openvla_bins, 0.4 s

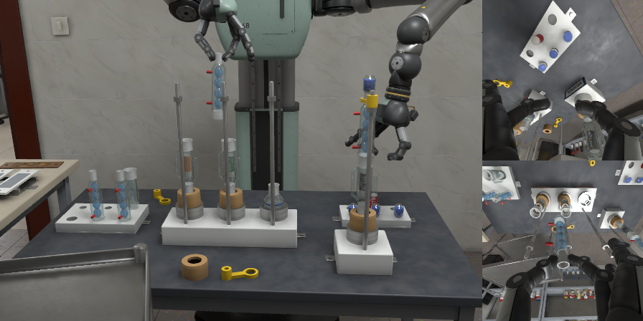R -54 -253 1258, 1 100 -4, 100 -2 -3, 12, tips 0 -15 144, 23 77 145, 0 14 146, -23 78 145. L 355 -8 1331, -19 96 19, 53 26 -81, 35, tips 0 27 129, 23 -100 131, 0 -25 130, -23 -102 129. Base. Camera 611, -3 -95 -31

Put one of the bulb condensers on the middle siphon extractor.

143 147 131 128 132 130 0 128 128 128 128 128 128 128 128 128 128 128 128 128 128 128 128 128 128 71 128 128 128 128 128 128 128 128 128 128 128 128 128 128 128
